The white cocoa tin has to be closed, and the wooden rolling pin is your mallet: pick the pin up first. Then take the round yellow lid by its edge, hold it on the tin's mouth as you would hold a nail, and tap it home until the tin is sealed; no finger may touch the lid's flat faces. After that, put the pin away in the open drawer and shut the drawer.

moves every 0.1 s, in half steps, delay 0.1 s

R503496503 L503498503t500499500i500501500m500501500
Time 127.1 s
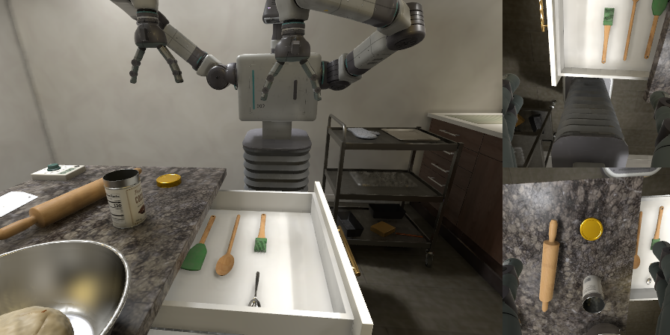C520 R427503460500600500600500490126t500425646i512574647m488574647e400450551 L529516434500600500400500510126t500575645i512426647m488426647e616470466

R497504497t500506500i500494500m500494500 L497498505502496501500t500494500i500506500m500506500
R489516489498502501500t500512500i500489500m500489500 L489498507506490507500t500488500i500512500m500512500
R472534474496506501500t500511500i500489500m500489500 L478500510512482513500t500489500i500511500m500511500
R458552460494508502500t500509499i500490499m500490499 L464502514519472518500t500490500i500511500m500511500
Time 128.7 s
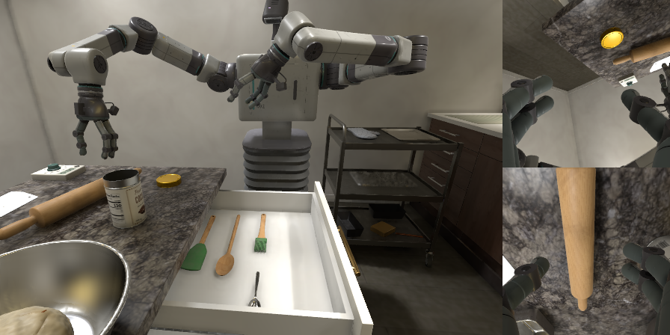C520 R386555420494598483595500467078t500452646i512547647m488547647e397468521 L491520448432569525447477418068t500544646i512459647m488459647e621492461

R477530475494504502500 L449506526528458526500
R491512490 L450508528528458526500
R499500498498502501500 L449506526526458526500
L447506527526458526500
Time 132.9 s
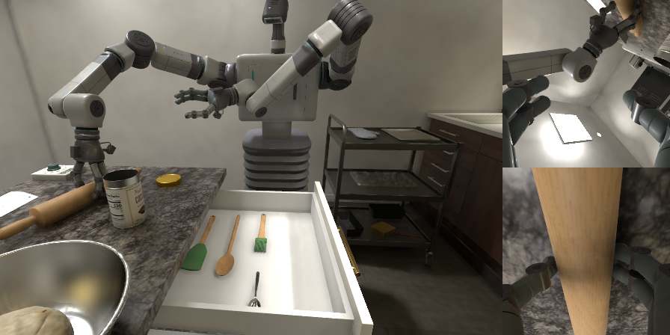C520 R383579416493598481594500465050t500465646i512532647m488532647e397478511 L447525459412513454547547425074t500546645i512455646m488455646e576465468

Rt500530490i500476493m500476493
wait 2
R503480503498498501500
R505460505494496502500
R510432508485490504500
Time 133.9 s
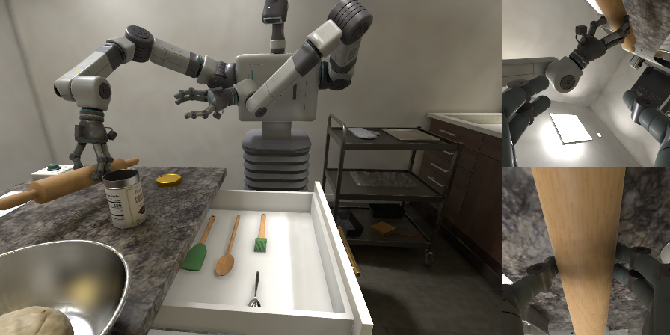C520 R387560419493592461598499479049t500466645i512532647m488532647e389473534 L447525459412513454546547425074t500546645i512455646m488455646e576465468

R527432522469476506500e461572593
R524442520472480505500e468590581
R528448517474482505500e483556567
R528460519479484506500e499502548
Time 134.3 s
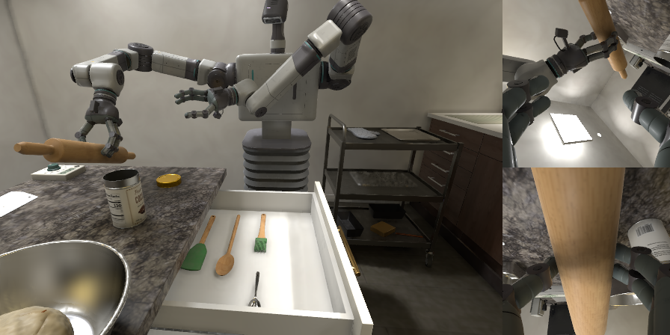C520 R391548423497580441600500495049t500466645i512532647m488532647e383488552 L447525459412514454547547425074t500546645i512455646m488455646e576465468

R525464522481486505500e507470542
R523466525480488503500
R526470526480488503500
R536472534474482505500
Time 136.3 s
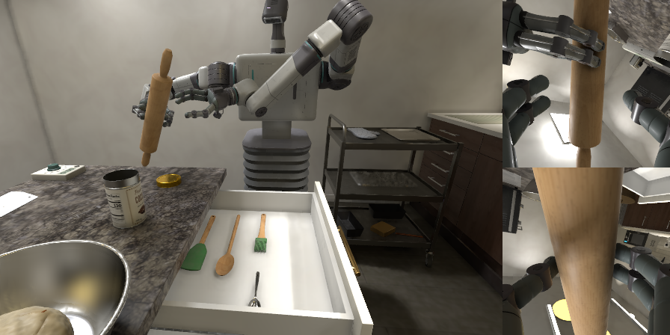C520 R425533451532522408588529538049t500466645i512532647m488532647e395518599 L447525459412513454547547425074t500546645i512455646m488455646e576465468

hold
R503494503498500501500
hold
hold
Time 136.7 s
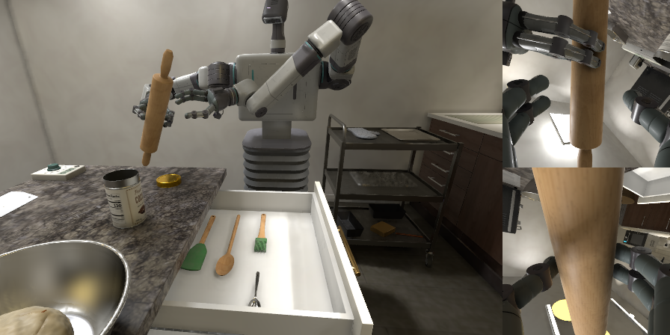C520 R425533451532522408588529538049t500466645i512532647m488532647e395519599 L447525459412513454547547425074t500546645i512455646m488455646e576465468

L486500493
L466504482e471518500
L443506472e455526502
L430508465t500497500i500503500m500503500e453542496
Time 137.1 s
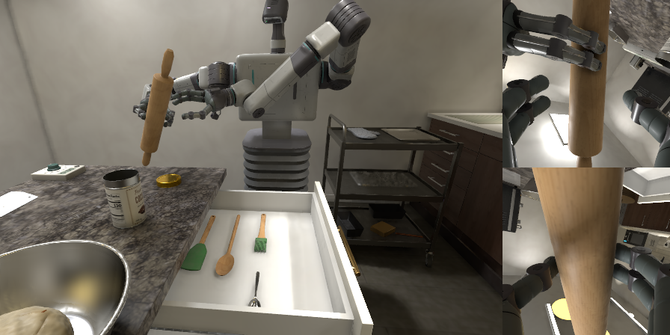C520 R425533451532522408588529538049t500466645i512532647m488532647e395519599 L442526456412513454547547425074t500546645i512455646m488455646e571468468

R501494504 L435506468t500491500i500509500m500509500e463560487
L450504474t500488500i500512500m500512500e477562483
L471502485t500488500i500512500m500512500
L488498493t500488500i500512500m500512500
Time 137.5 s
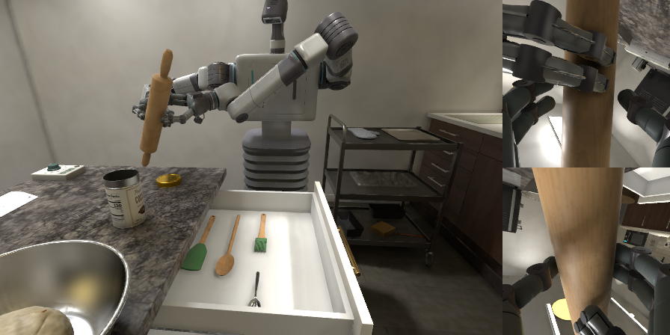C520 R424533451532522408588529538049t500466645i512532647m488532647e396519599 L429528449412514454547547425056t500537645i512464647m488464647e565479465

Lt500502500i500508500m500512500
R505494503 L499496502t500490498i500507499m500506499
Lt500478494i500514496m500513496
L502498499t500467489i500519494m500518494
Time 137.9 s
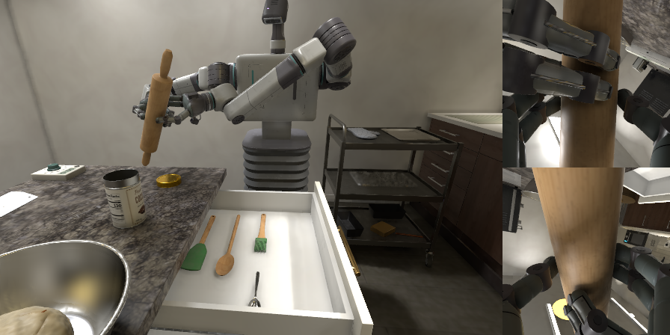C520 R424533451532522408588529537049t500466645i512532647m488532647e395519599 L428528449412513454547547425051t500538646i512469647m488470647e565479465

Lt500469490
Lt500469490i500521494m500521494
Li500522494
Lt500470491
hold
R505496503t500522494i500482495m500482495
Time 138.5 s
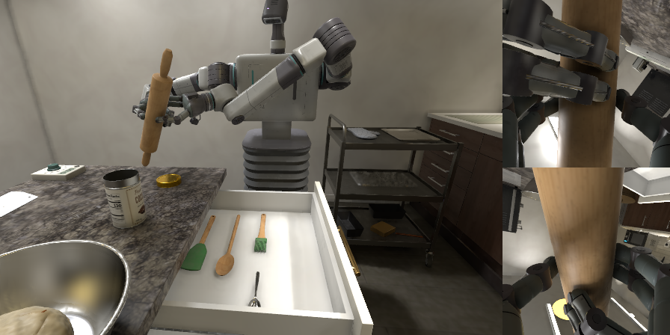C520 R424533451532522408588529538049t500466645i512532647m488532647e395519599 L428528449412514454547547425049t500535645i512468646m488469646e565479465

Rt500508499i500494499m500494499
Rt500499500i500501500m500501500
Rt500499500i500501500m500501500
Rt500499500i500502500m500502500
Rt500499500i500502500m500502500
Rt500495500i500506500m500506500
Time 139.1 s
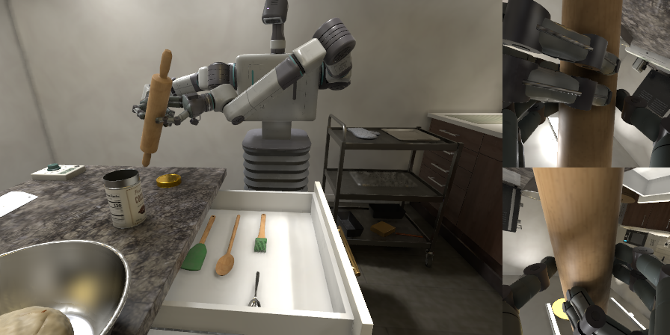C520 R425533451532522408588529538054t500463646i512534647m488534647e396519599 L428529449412514454547547425049t500535645i512468646m488469646e565479465

Rt500489500i500511500m500511500
Rt500489500i500511500m500511500
Rt500493500
Rt500498500
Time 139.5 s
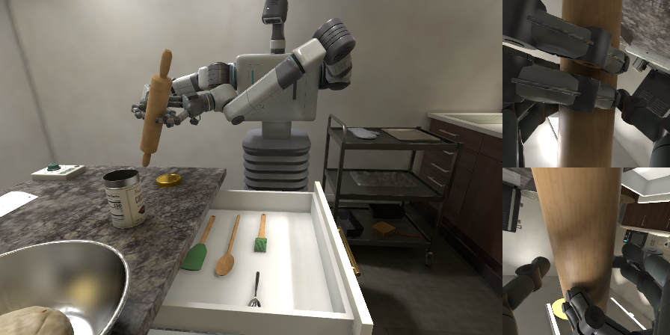C520 R425533451532522408588529538077t500452646i512546647m488546647e396519599 L428529449412514454547547425049t500535645i512468646m488469646e565479465

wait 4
R502496506
R498494515
R492488538
R485484558502500499500t500498500i500503500m500503500 L508490500
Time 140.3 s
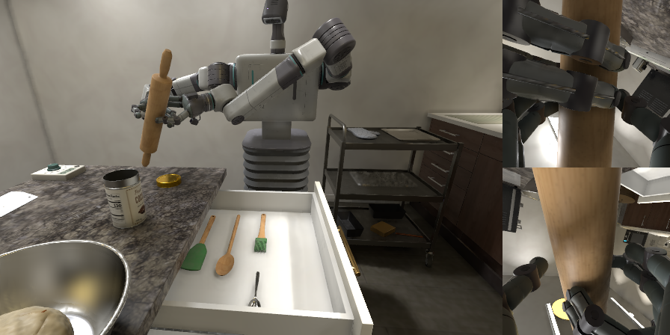C520 R424533453532522408588529538077t500452646i512547647m488546647e398519603 L428529449412514454547547425049t500535645i512468646m488469646e565479465

R484486564507498502500t500492500i500508500m500509500 L521478492
R488494555516498506500t500487500i500513500m500513500 L536462480498498499500
R502514524530498511500e487416499 L555444464495496497500e548454501
R516532491541496514500e452396453 L568430455493492496500e555432512
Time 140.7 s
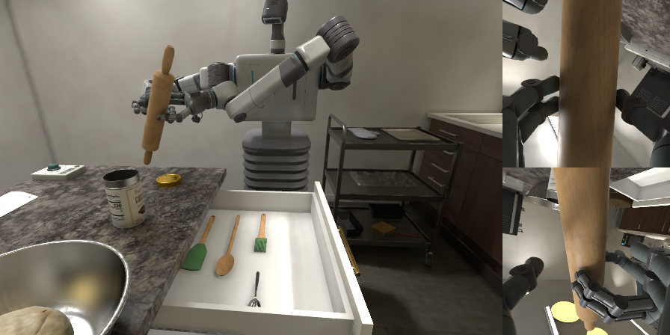C520 R420532465532530410587528540097t500442646i512556647m488556647e403510611 L432524446413514453548546425049t500535645i512468646m488469646e571474465

R524544467550494516500e430400411 L577424448490486492500
R526550460552494515500e430420386 L577426448487482491500
R528550457554496516500 L577422448485482490500
R527550462552498517500 L578422450485482490500
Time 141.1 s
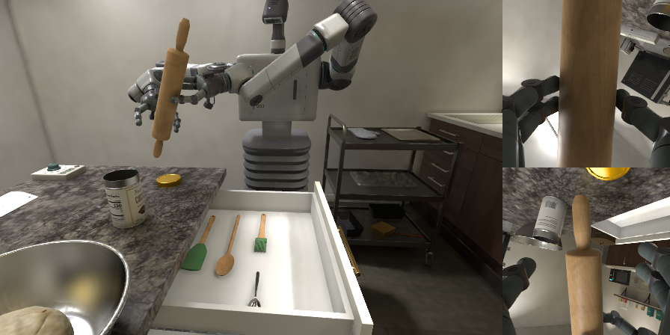C520 R425543458530562428582521553103t500439646i512560647m488560647e389493589 L448510435419515444557537427049t500535645i512468646m488469646e583458471

R522554467552498517500 L578422452485480490500
R519556472552496517500 L578422452485480490500e536434550
R515558477552496517500 L571428456485482492500e530444550
R512558482550498517500 L562436460487484491500e532464535
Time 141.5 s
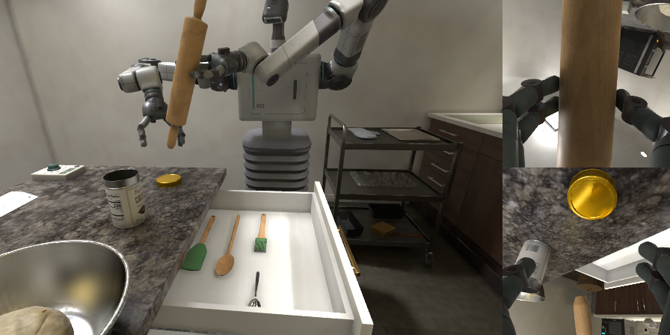C520 R429555452523587457579510561104t500439646i512560647m488560647e381500561 L464495424428514432569525432049t500535645i512468646m488469646e592444480

R511548487542498516500 L545454473492490494500e526486514
R510536491530498513500 L531468483495494497500e519496503
R506518498516498506500 L515484496498496499500e505502497
Le499504496
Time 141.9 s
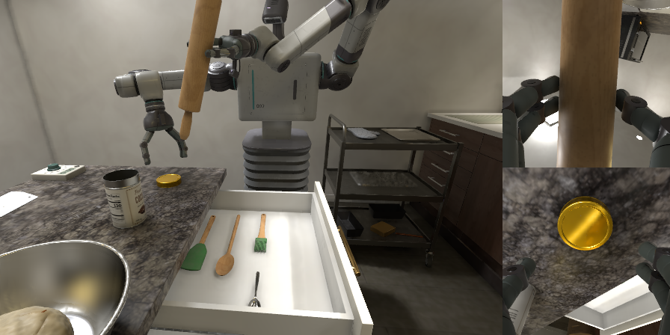C520 R430565449515597480577501563104t500439646i512560647m488560647e381508546 L472487418433513427574519436049t500534645i512468646m488469646e597442483

hold
R503496503
R502498501t500504500i500498500m500498500
R502514501t500505500i500496500m500496500
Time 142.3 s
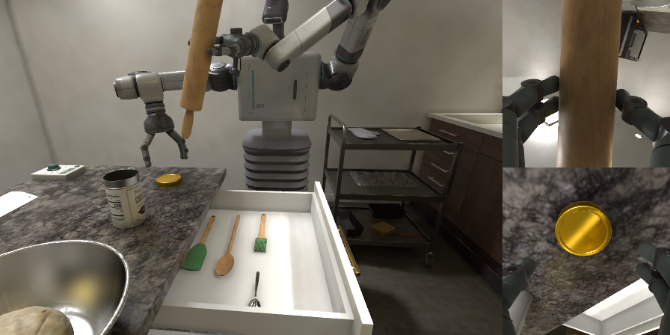C520 R430566450515597483577500564103t500439646i512560647m488560647e382509545 L472487419434513426575518436049t500534645i512468646m488469646e597442482

R502530501m500496500
R501548502i500499500m500499500
R499558502t500510501i500493501m500493501 L503494503
R499550504t500499500i500500499m500499500
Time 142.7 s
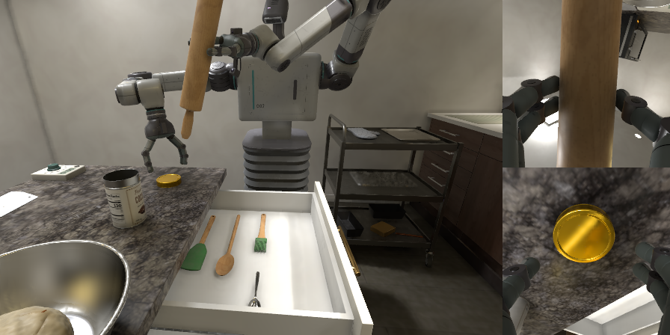C520 R430574449515597483577500564095t500444646i512557647m488556647e382511545 L472487418434513426575518436049t500534645i512468646m488469646e597442482

R501530504t500505500i500494500m500494500
R503512503t500496499i500501499m500502499
hold
hold
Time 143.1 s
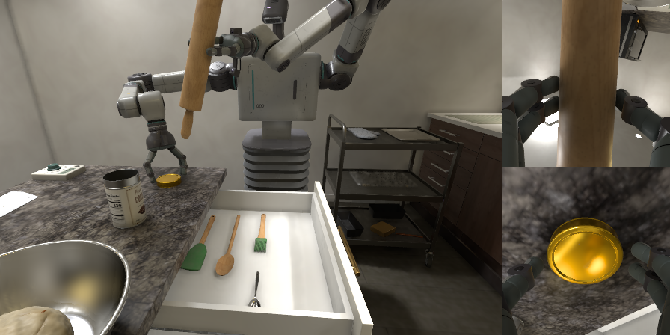C520 R430580450515597483577500564089t500446646i512553647m488553647e382512545 L472487418434513426575518436049t500534645i512468646m488469646e597442482

R502496501
Ri500501500
R502502501
R502506501
R502508501
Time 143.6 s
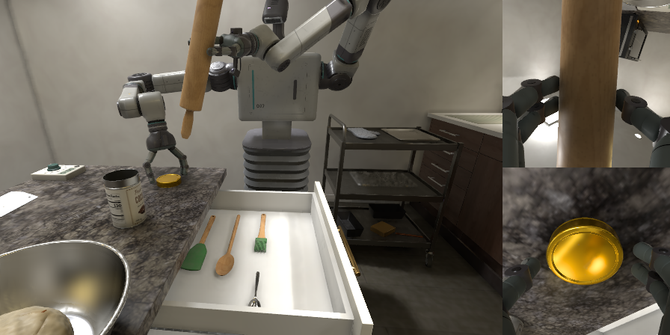C520 R430580449515597483577500564093t500444645i512555646m488555646e382512544 L472487418434513426575518436049t500534645i512468646m488469646e597442482

R502508501
R503508503
R503508503
R502496501
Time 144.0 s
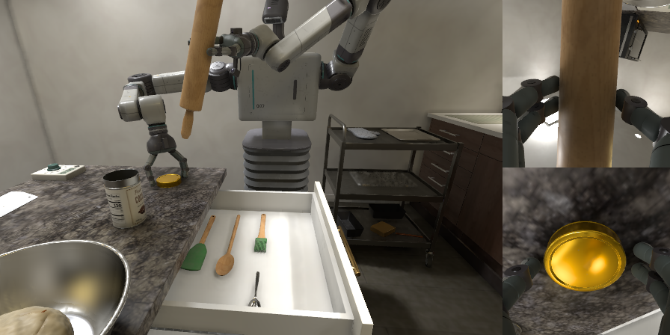C520 R430583449515597483577500564093t500444645i512555646m488555646e382512544 L472487418434513426575518436049t500534645i512468646m488469646e597442482

hold
R502496501
hold
hold
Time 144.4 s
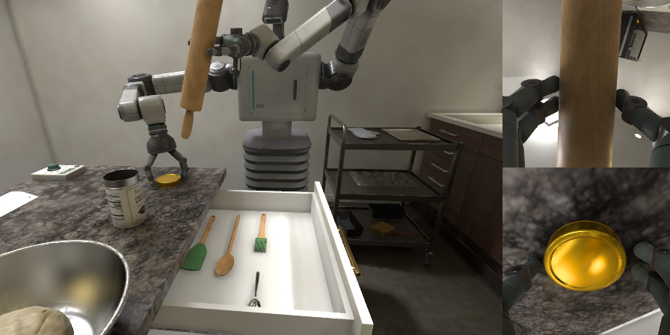C520 R430583449515597483577500564094t500444645i512555646m488555646e382512544 L472487418434513426575518436049t500534645i512468646m488469646e597442482

hold
R501496504t500503500i500496500m500496500
R499498502t500506500i500494500m500494500
Rt500505500
Ri500494500m500494500
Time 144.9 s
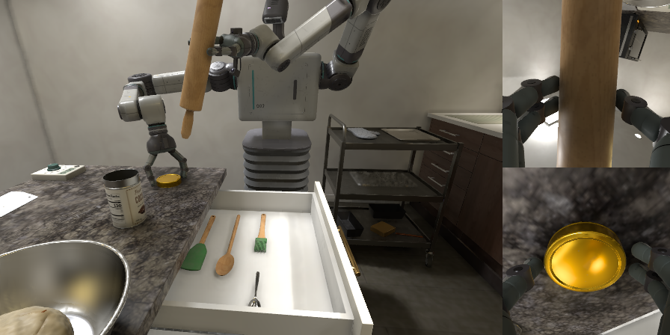C520 R429583449515597483577500564085t500449645i512552646m488550646e382512544 L472487418434513426575518436049t500534645i512468646m488469646e597442482

Ri500494500m500494500
Rt500502500i500494500m500494500
Rt500498500i500493501m500500501
Ri500494501m500501500
Ri500494501
hold
R501496502
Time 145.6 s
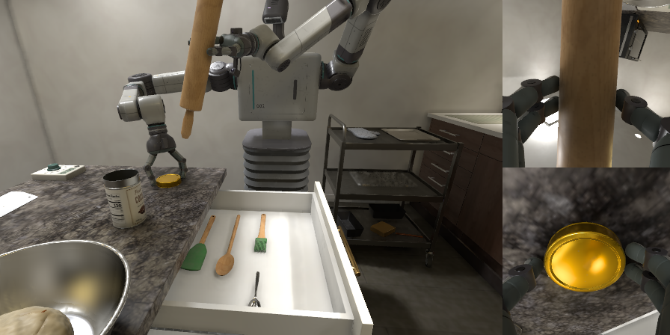C520 R429583449515597483577499564083t500447645i512546647m488548646e382512544 L472487418434513426575518436049t500534645i512468646m488469646e597442482

R500482500i500495500
R501462496499496502500t500504500i500499500m500499500
R501434481499486502500t500509500i500498500m500496500
R499412467500474500500t500513500i500495500m500493500
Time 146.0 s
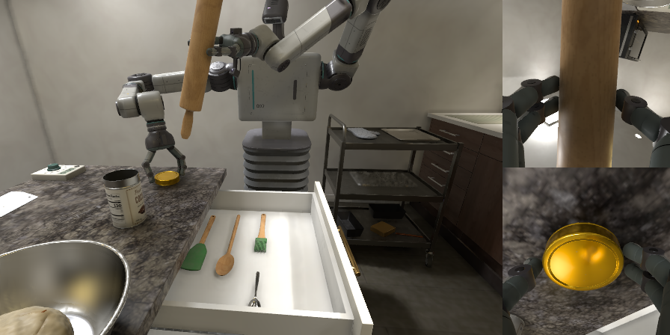C520 R429576448514597483574501567081t500448645i512546647m488547646e382512543 L472487418434513426575518436049t500534645i512468646m488469646e597442482

R498398453500464500500t500512500i500491499m500492500
R495398443500458500500i500490499m500492500
R492400434500454500500t500511500i500489499m500491500
R493408427500452500500
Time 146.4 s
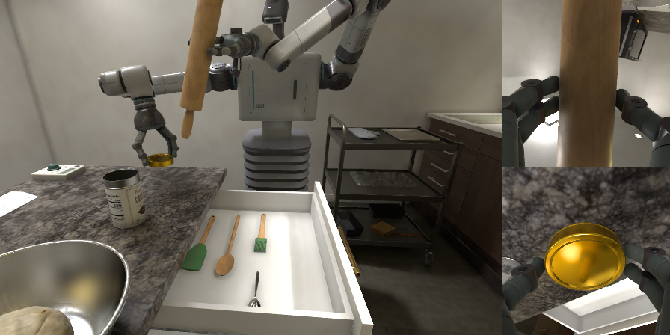C520 R428556436519597488553500585078t500450645i512545646m488546646e385514531 L472487418434513426575518436049t500534645i512468646m488469646e597442482

R492420417500452500500t500512500i500490500m500492500
R492440409501454502500
R490466401499454502500
R488484394498454501500
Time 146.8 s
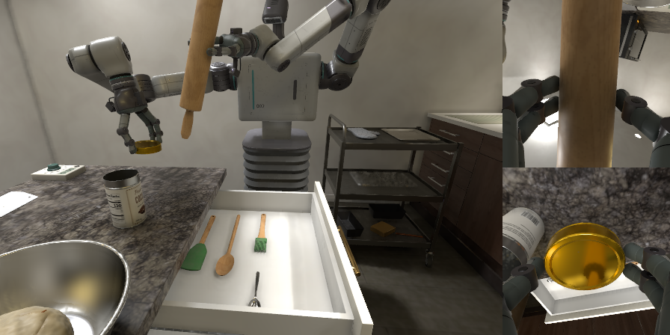C520 R426544420522597495525499597078t500450645i512545647m488546647e391514514 L472487418434513426575518436049t500534645i512468646m488469646e597442482

R488498395498458501500
R490502401499462502500
R490504418497466503500
R492502432497472503500
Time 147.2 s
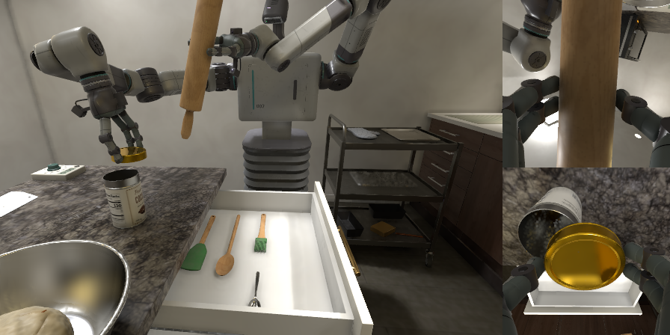C520 R423544399523597502495499600078t500450645i512545647m488546647e408509492 L472487418434513426575518436049t500534645i512468646m488469646e597442483

R494502456497482503500
R499498480
R497500497499498502500
hold
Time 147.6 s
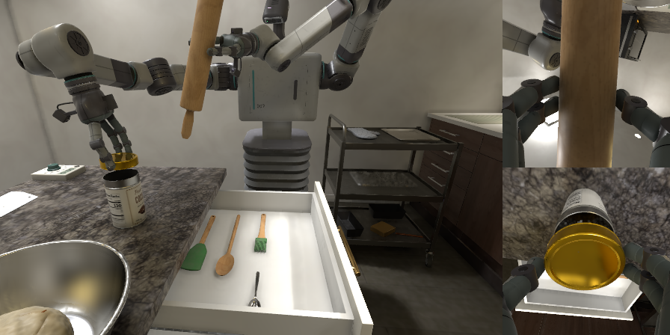C520 R422544390523597504484500599078t500450645i512545647m488546647e423502481 L472487418434513426575518436049t500534645i512468646m488469646e597442483

R502498506499500502500
hold
hold
hold
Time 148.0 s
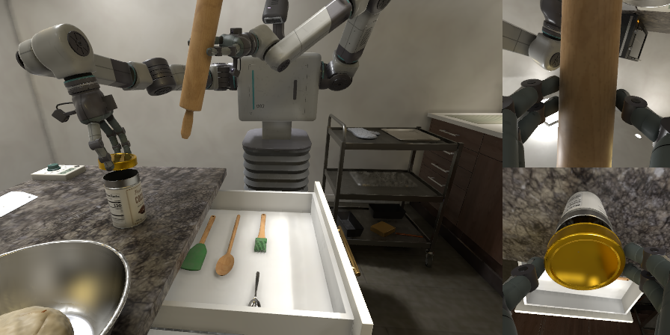C520 R422545390522598504484500599078t500450645i512545647m488546647e422502481 L472487418434513426575518436049t500534645i512468646m488469646e597442483

hold
hold
R504496507
hold
hold
